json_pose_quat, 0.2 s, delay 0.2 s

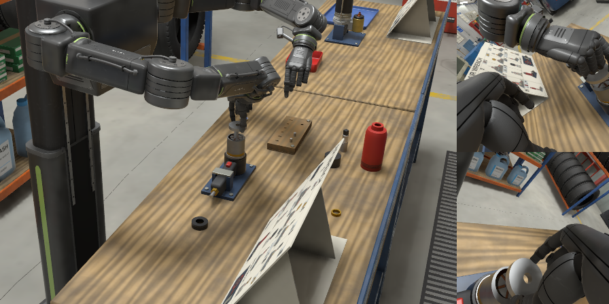R 378 135 154, -1 1 -100, -78 62 1, 28, tips 12 12 104, 13 67 105, 6 38 53, -8 35 47, -18 35 43. L 469 248 230, -1 -17 -98, -22 96 -17, 37, tips 13 -6 105, 12 -73 106, 5 -37 63, -8 -34 55, -18 -33 50. Base. Camera 1070 -1225 920, -41 77 -49, 87 48 4
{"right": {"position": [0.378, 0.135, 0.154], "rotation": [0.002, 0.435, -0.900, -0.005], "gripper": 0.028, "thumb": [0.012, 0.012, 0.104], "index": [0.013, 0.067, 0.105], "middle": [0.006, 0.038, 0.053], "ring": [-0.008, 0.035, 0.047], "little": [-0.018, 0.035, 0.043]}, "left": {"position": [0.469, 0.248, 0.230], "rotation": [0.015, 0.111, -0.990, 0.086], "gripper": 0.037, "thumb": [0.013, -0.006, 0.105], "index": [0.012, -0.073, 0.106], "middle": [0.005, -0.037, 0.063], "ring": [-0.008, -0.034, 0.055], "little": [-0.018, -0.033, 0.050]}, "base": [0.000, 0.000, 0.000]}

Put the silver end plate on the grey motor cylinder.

{"right": {"position": [0.377, 0.132, 0.153], "rotation": [0.001, 0.439, -0.898, -0.001], "gripper": 0.012, "thumb": [0.014, 0.025, 0.103], "index": [0.014, 0.053, 0.104], "little": [-0.018, 0.034, 0.043]}, "left": {"gripper": 0.036, "index": [0.012, -0.074, 0.106]}}
